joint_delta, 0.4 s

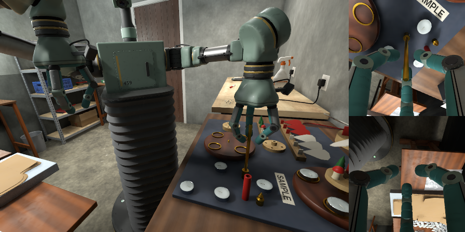R joints 116 44 -94 119 -105 114 -76, 400 -190 258, 0 0 -100, 39 -92 0, 30, tips 0 -23 146, 20 12 147, -19 11 147. L joints 93 38 -88 88 -126 115 35, 551 221 149, 0 0 -100, 92 38 0, 26, tips 0 21 147, 18 -10 146, -18 -11 147. Torso joints 343. Base. Camera 832 -74 352, -89 29 -35, 33 94 -6

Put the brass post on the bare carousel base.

R500500500500500500500501t500500500i500500500m499501500 L459502502505487463521501t500500500i500499501m500500500 B500500500
